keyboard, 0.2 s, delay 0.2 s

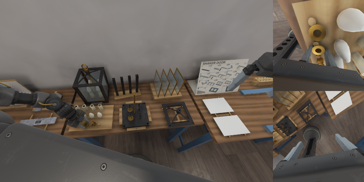R 392 268 215, 0 100 0, 97 0 -25, 110. L -377 738 269, 23 97 -6, 26 0 96, 40. Base. Head 14 52. Camera 774, 0 79 62, 100 0 0

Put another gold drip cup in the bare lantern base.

L> d14 r37 w5 x3
